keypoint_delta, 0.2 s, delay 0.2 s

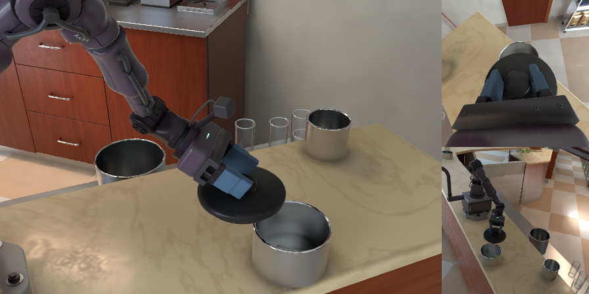R 38 472 659, 83 52 -19, -22 0 -98, 51. Camera 640, 0 53 85, 100 0 0

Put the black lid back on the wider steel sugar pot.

R578522484498500479498500503
